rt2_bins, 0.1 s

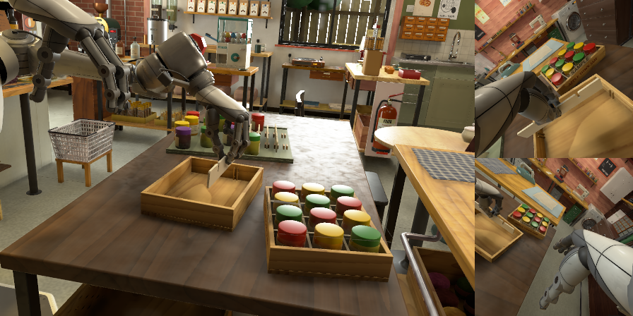R 617 -293 253, 0 0 -100, 100 0 0, 104, tips 9 -10 133, 25 112 135, 6 113 135, -11 113 131. L 767 -8 96, 5 -4 -100, -100 8 -5, 0, tips 17 -43 134, 25 -58 135, 7 -58 135, -11 -47 60. Base. Camera 938 -800 365, -17 93 -32, 98 20 6

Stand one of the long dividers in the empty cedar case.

0 128 128 128 128 128 128 0 128 128 128 128 128 128 128 128 128 128 128 128 128 124 126 128 128 128 255 128 128 128 128 128 128 128 128 128 128 128 128 128 128 128
